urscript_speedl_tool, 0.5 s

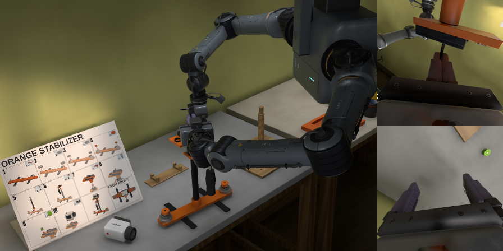R -9 945 1797, 0 100 0, 16 0 -99, 94. L -35 703 1409, -16 0 99, -99 0 -16, 5. Base. Camera 1049, -3 46 89, 100 6 0

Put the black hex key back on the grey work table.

speedl(in_tool([0.000, 0.000, 0.000, 0.00, 0.00, 0.00]), a=5) # right
rq_move(0) # right
speedl(in_tool([-0.042, -0.081, 0.042, -0.01, 0.32, -0.08]), a=5) # left
rq_move(243) # left
set_base([0.000, 0.000, 0.000])
